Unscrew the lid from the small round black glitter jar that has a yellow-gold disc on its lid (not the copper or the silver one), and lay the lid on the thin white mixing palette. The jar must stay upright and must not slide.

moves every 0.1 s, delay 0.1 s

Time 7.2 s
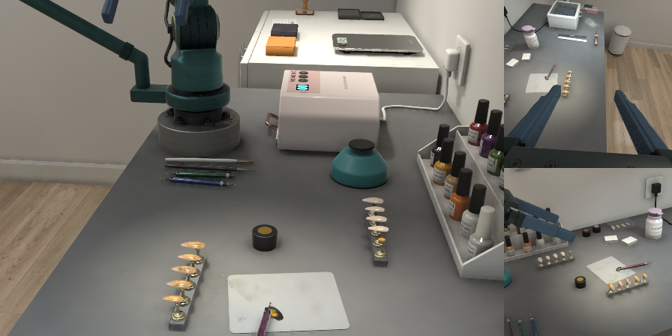C525 R467533432492556418400499509080

hold
R501501499504507491500
R501503499511517476500
R504507497517530462500
R507511496521539454500
R511516494521546453500
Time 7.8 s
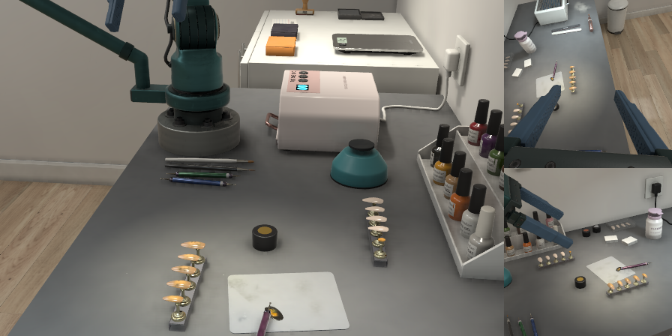C525 R468534431493568427409525532080

R514520492520550454500
R517524489518554458500
R520527487515556461500
R522528486512558463500
R523528486508559465500
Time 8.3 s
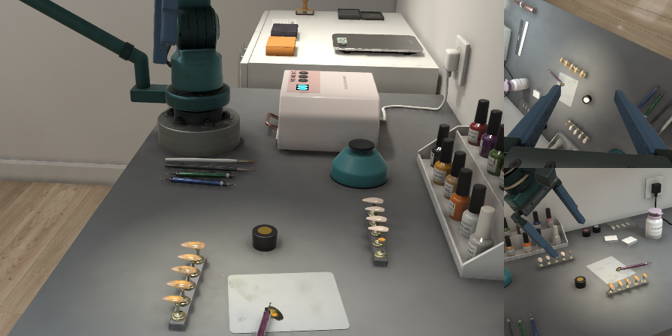C525 R474543427499588452484547587080

R523528486506560466500
R524528486506560467460
R524527485506560468460
R524527484506560468460
R524527484507561470460
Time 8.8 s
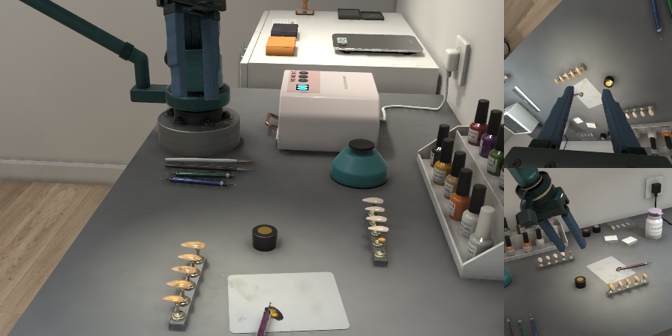C525 R485555421505591460575523562032

R524527485508562471469
R524527485510562473500
R523528486511562475500
R523529486513563477500
R522529486514564479500
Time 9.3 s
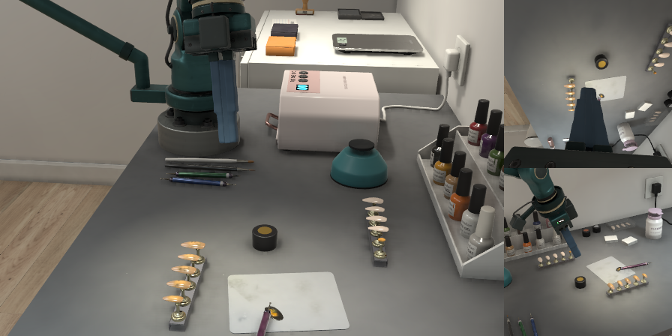C525 R495567414508594466596484477000

R519529488515565482500
R515528490516565485500
R511525493517566489500
R508522495518566492500
R505516498517564496500
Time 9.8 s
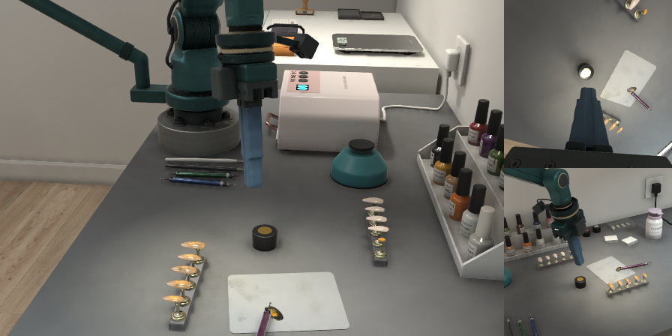C525 R502580409504599485520485403000

R502511499516560499500
R500506500511546501500
R500503500506527501500
R500501500
hold
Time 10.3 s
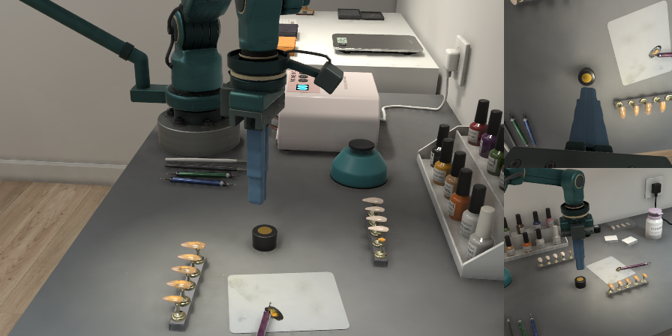C525 R502583409500600500461500408000

hold
R500501500
R503509500
R506517500
R507524500
R506525500
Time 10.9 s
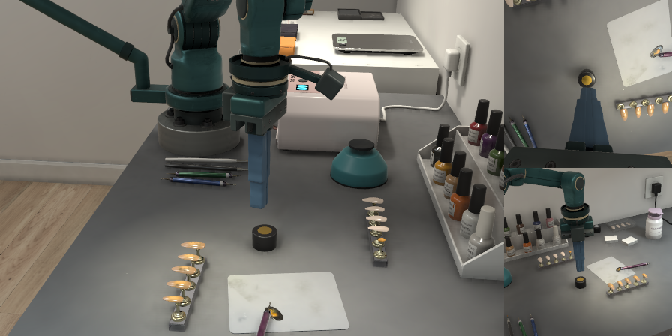C525 R504587409500600500461500408000

R503520500
R502514500
R500510501
R500509501500497500500
R499507502500484500500
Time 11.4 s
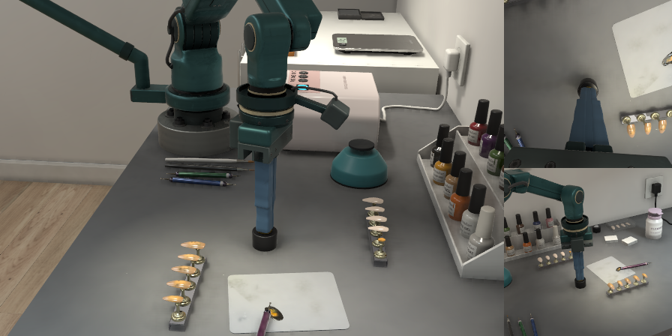C525 R505594409500600500461500408000

R499506501501467500500
R499506501501449500500
R499506501501438501500
R499506501500432501500
R500506501500429501500
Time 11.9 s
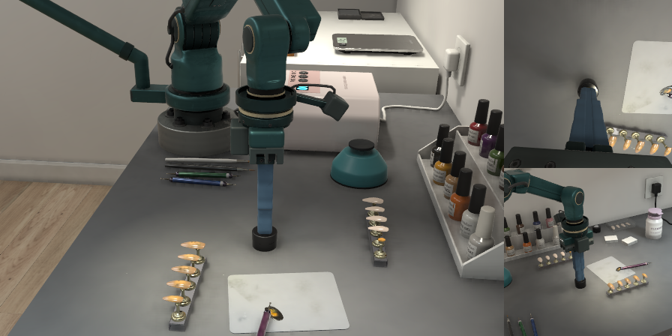C525 R505594409500600499520499402000

R500505501501429500500
R500505501501429500500
R500505501501429500500
R500504501500428500500
R500504501500428500500
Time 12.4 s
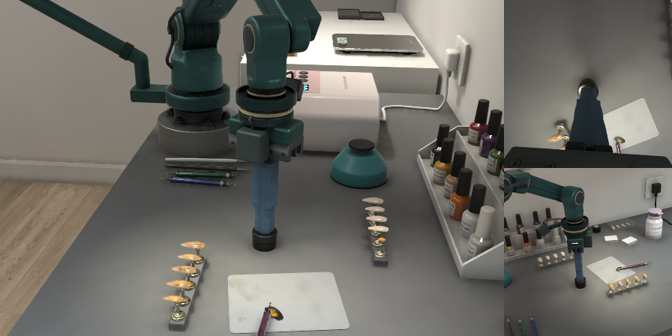C525 R505594409500600500594500467000

R500504501500429500500
R500504501501429501500
R500504501501429501500
R500504501501428501500
R500504501500429500500
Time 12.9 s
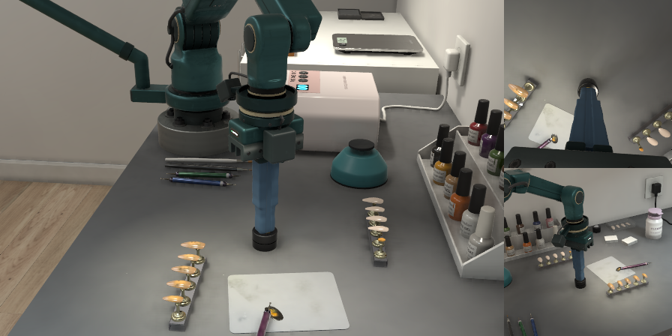C525 R505594409500600500576500565000

R500504501500429500500
R500504501500429500500
R500504501501428500500
R499504501501428500500
R499504501501429500500
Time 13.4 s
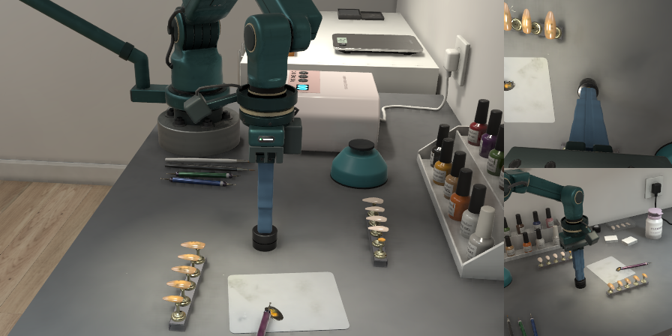C525 R505594409500600500482500598000

R499504501500429500500
R499504501500429500500
R499504501500429501500
R499505501500429501500
R499505501500432501500
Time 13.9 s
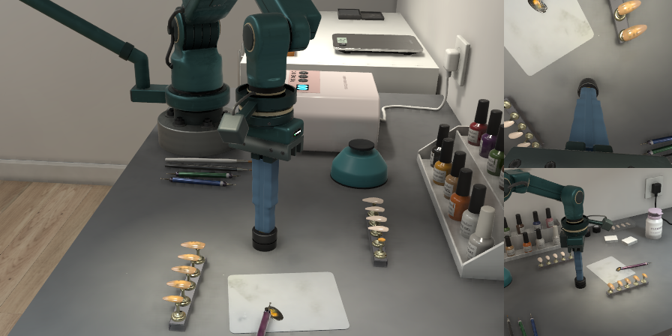C525 R505593409500600499410501544000

R500505501501451500500
hold
R500505501501491500500
hold
hold
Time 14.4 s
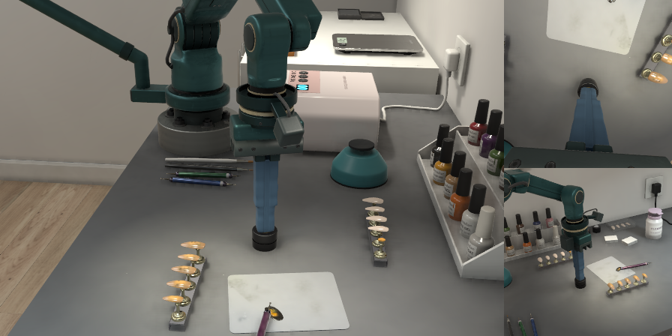C525 R505593409500600500402500482000

R500499500
R500494498499499500500
R501490497492497498500
R501488495483494495540
R501491496476492494540
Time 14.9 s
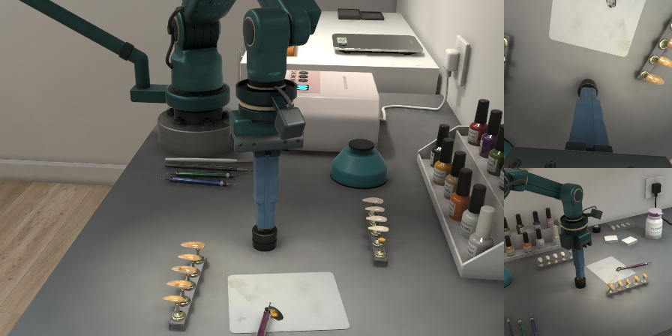C525 R505591408501600495402500480000

R501495496474490494540
R502498498480492495516
R501500499
hold
R500500500499500500500
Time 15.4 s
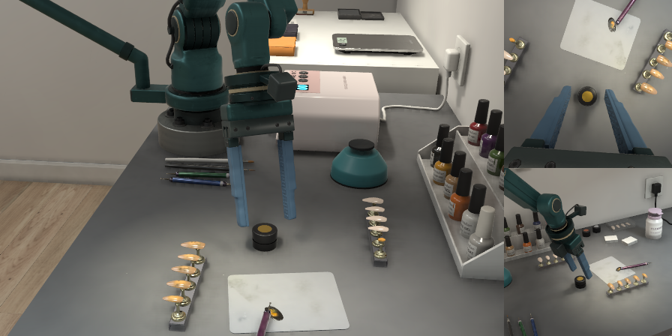C525 R505590407510594468405500470050

hold
R500500500
hold
hold
hold
R500505500
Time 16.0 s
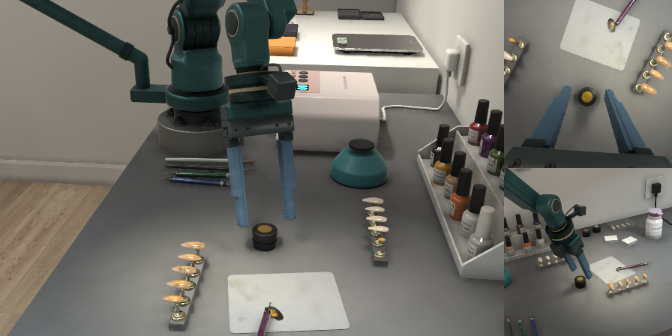C525 R505590407510594467405500470050

R500510501
R500512501
R500510501
hold
hold
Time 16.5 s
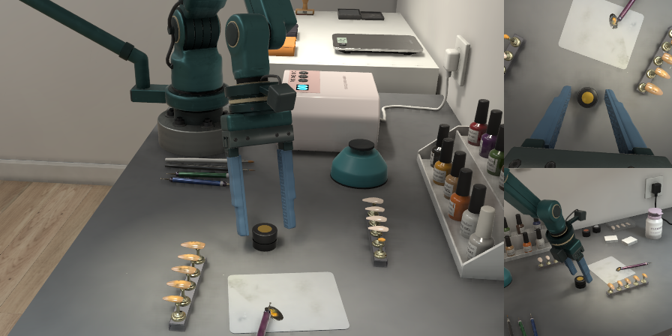C525 R505593407510594467405500470050

hold
R500500500500500500460
R500500500500500500460
R500500500500500500460
R500500500500500500490
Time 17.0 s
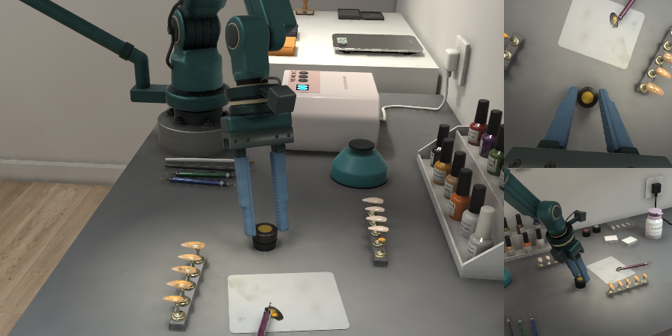C525 R505594407510594468405500470031

R500500500500500500490
R500500500500500500490
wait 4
R500494500
R500487500
R500478500
R500474500
R500480500
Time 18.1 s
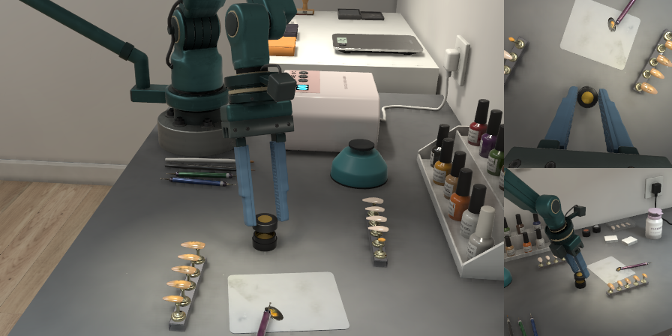C525 R505588407510594467405500470031

R500489500
hold
hold
hold
R504496492
R508493482500501500500
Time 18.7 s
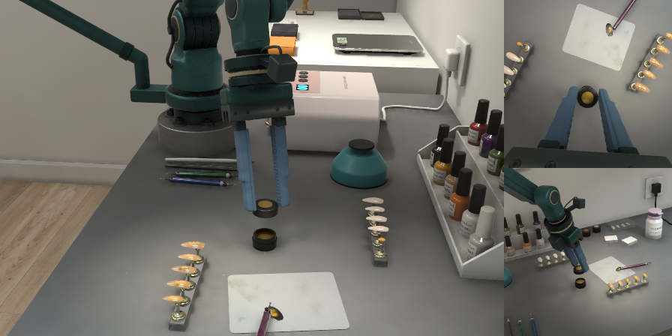C525 R506585407510594468405500470031

R515491468499502500500
R520493458499503499500
R522499455499503499500
R521505456
R518513460498502500500
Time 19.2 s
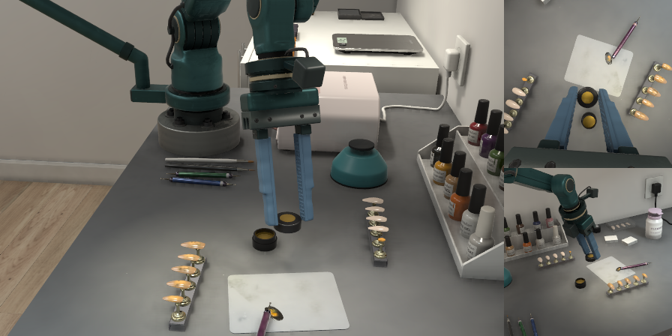C525 R513583391509594467404500473031

R516523465498502500500
R514531471
R510531480499502499500
R506526489499502499500
R502519495
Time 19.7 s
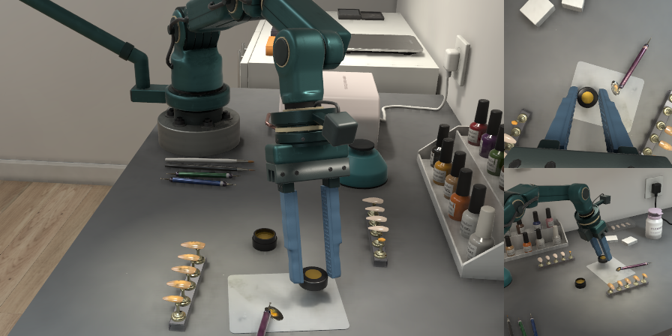C525 R518594380508594466403500476031

R501513498
R500509499
R500505500
hold
R500501500
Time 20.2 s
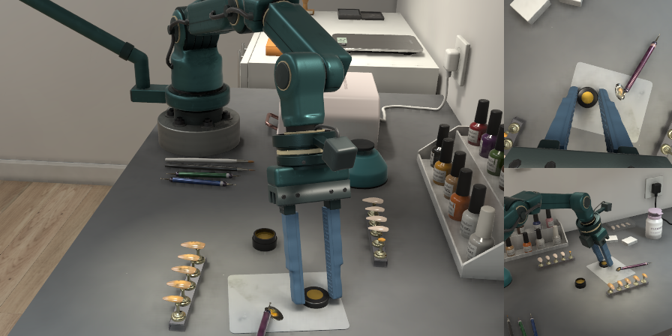C525 R518598379508593465403500477031

hold
hold
R500500500500500500513
hold
hold
hold
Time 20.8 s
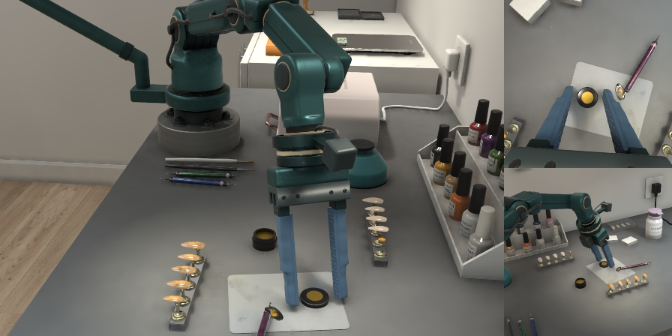C525 R518598379509593465403500477044

R500496500
R500489501
R499477503499500500500
R497463507498500499500
R495453512497500499536
R494449516497500498500
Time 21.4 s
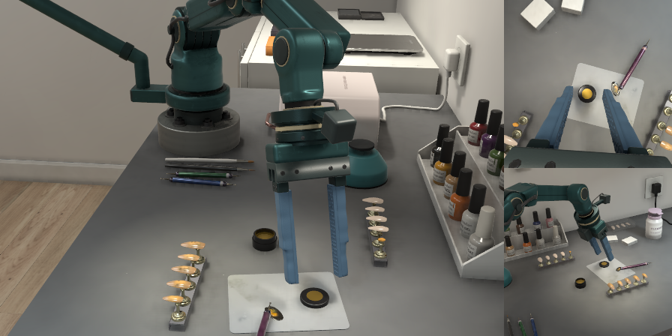C525 R518587381509593463403501477056

R494454518496500499500
R494462518497500499500
R495474514497500499500
R496486508
hold
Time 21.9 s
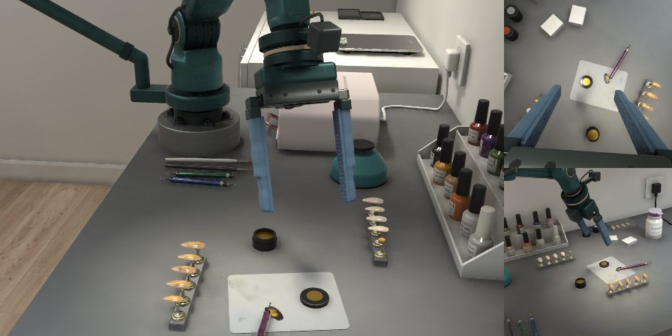C525 R515572388511590459403501477080

hold
R500500500
hold
hold
hold
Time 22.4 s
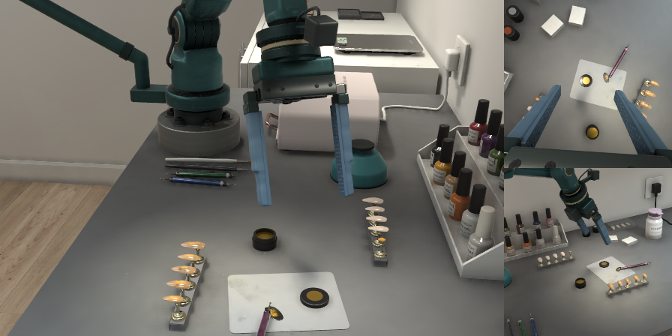C525 R515572388511590459403501477080

hold
hold
hold
hold
hold
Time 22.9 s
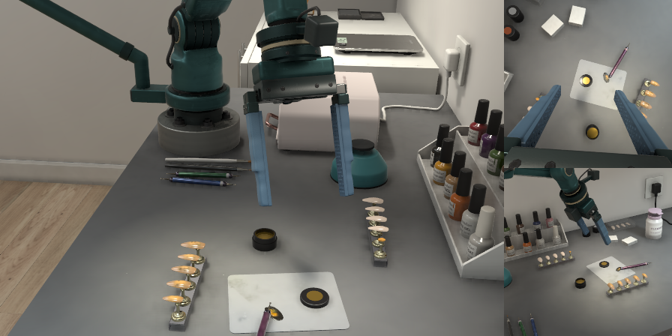C525 R515572388511590459403501477080

done
